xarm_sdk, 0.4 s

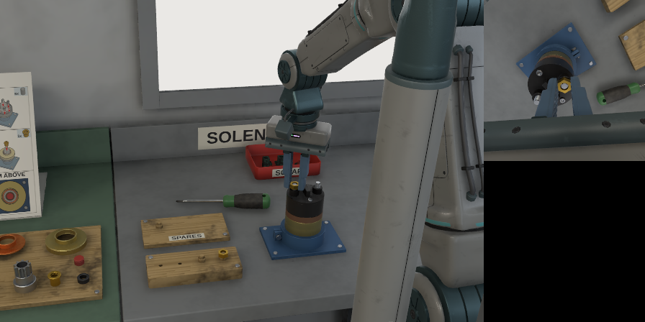R 483 145 139, 0 0 -100, 36 93 0, 16. Base. Camera -546 326 730, 88 -7 -47, -6 -100 3
arm.set_servo_cartesian([483.1, 144.7, 139.2, -179.8, -0.2, 158.8])
arm.set_gripper_position(125)
base.move(0.0, 0.0, 0.0)

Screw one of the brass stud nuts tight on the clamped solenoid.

arm.set_servo_cartesian([483.1, 144.8, 139.1, -179.8, -0.1, 112.9])
arm.set_gripper_position(1)
